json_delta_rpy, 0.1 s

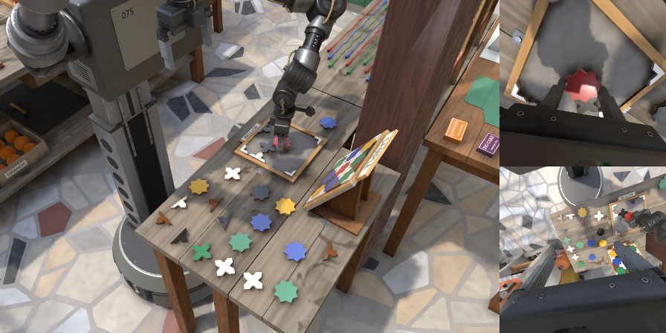R 313 -46 1332, 0 0 -100, 0 100 0, 110. L 374 272 839, 0 0 -100, 45 -89 0, 60. Base. Camera 944 -603 1879, -42 51 -75, 78 63 0

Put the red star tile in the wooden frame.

{"left": {"position": {"x": 0.3, "y": 0.0, "z": -1.7}, "grip": 0.44}}
